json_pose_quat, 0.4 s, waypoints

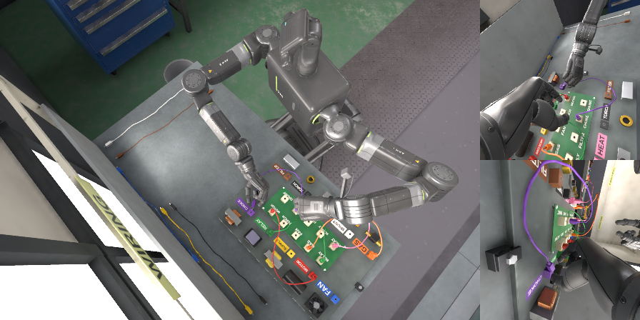R 410 257 53, 59 52 -62, -66 75 0, 15, tips 15 25 124, 15 68 125, 6 43 74, -10 40 66, -22 39 59. L 289 374 202, -11 -13 -99, -82 57 1, 16, tips 15 -25 124, 15 -69 125, 6 -43 74, -10 -40 66, -21 -39 60. Base. Camera 566 421 1169, -17 -29 -94, -85 53 -1
{"right": {"position": [0.410, 0.257, 0.053], "rotation": [0.408, -0.318, 0.842, 0.154], "gripper": 0.015, "thumb": [0.015, 0.025, 0.124], "index": [0.015, 0.068, 0.125], "middle": [0.006, 0.043, 0.074], "ring": [-0.010, 0.040, 0.066], "little": [-0.022, 0.039, 0.059]}, "left": {"position": [0.289, 0.374, 0.202], "rotation": [0.079, 0.461, -0.883, 0.035], "gripper": 0.016, "thumb": [0.015, -0.025, 0.124], "index": [0.015, -0.069, 0.125], "middle": [0.006, -0.043, 0.074], "ring": [-0.010, -0.040, 0.066], "little": [-0.021, -0.039, 0.060]}, "base": [0.000, 0.000, 0.000]}

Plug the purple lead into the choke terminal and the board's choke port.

{"right": {"position": [0.410, 0.256, 0.036], "rotation": [0.408, -0.317, 0.842, 0.154], "index": [0.016, 0.068, 0.125], "middle": [0.006, 0.044, 0.074], "little": [-0.021, 0.039, 0.059]}, "left": {"index": [0.015, -0.068, 0.125], "ring": [-0.010, -0.041, 0.066], "little": [-0.021, -0.039, 0.059]}}
